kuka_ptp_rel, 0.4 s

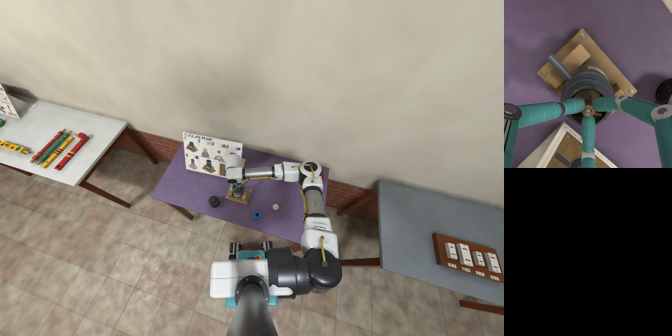R joints 76 15 -98 102 74 -82 0, 493 74 149, 0 0 -100, 2 100 0, 10, tips 0 -11 200, 10 6 199, -10 6 199. Torso joints 489. Base. Camera 43 -7 1216, 48 -1 -88, -3 -100 0

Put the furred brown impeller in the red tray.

PTP_REL {A1 1.71, A2 0.61, A3 1.61, A4 1.78, A5 1.71, A6 -1.83, A7 0.81}
GRIP(0.0)
SET_index({index_x -1.0, index_y -0.3, index_z -1.1})
SET_middle({middle_x 0.4, middle_y -1.1, middle_z -0.7})
